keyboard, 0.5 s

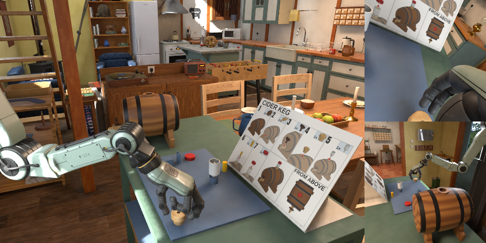R -16 519 643, 0 100 0, 99 0 -14, 54, tips 20 21 148, 30 93 150, 8 94 150, -13 49 79. Camera 569, 0 36 93, 100 1 0

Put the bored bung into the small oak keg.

> f1 x12 thumb 0 0 1 index 0 -2 1 middle 0 -4 1 ring 0 0 2
